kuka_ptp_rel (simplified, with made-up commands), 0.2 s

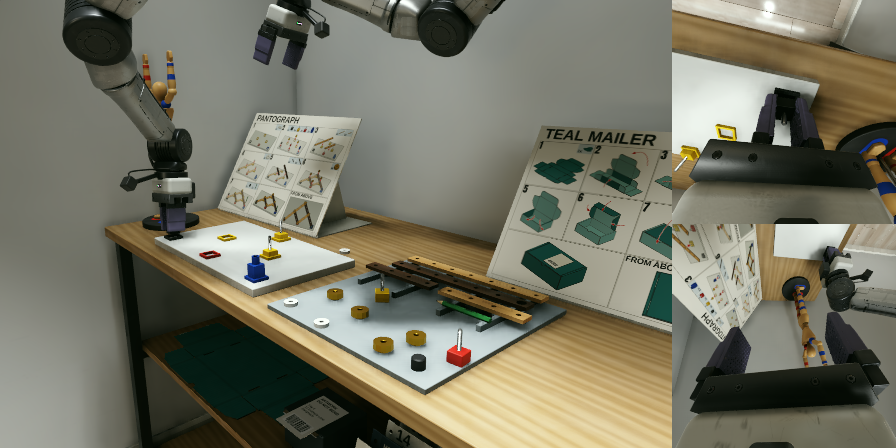R joints 54 -17 -57 73 39 -90 10, 494 237 396, 15 35 -93, -85 53 6, 94. L joints 36 49 -76 61 73 -57 -38, 418 471 46, -14 1 -99, 77 63 -10, 21. Torso joints 542. Camera -702 146 336, 97 -3 -25, -3 -100 -1

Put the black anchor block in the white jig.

L: PTP_REL {A1 -0.10, A2 -0.48, A3 0.04, A4 -0.80, A5 0.05, A6 0.23, A7 -0.35}
L: GRIP(0.0)
